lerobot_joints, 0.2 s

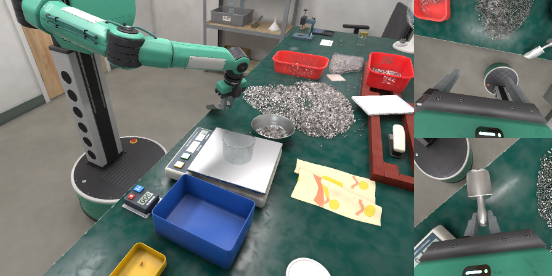R joints 81 5 -100 58 -79 77 -101, 652 44 80, -20 11 -97, 47 89 1, 22. L joints 102 69 -85 108 -81 104 -140, 518 405 358, 0 0 -100, 0 -100 0, 110. Torso joints 643. Camera 1043 -832 648, -38 70 -61, 88 48 0
{"right_j1.pos": 81.1, "right_j2.pos": 4.6, "right_j3.pos": -100.4, "right_j4.pos": 58.2, "right_j5.pos": -78.6, "right_j6.pos": 77.2, "right_j7.pos": -100.8, "right_grip.pos": 20, "left_j1.pos": 102.0, "left_j2.pos": 69.4, "left_j3.pos": -85.2, "left_j4.pos": 108.0, "left_j5.pos": -81.0, "left_j6.pos": 103.9, "left_j7.pos": -140.1, "left_grip.pos": 100, "t1.pos": 642.5}

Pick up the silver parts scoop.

{"right_j1.pos": 82.9, "right_j2.pos": 5.6, "right_j3.pos": -99.9, "right_j4.pos": 62.7, "right_j5.pos": -78.3, "right_j6.pos": 78.0, "right_j7.pos": -97.3, "right_grip.pos": 18, "left_j1.pos": 102.0, "left_j2.pos": 69.4, "left_j3.pos": -85.2, "left_j4.pos": 108.0, "left_j5.pos": -81.0, "left_j6.pos": 103.9, "left_j7.pos": -140.1, "left_grip.pos": 100, "t1.pos": 642.4}
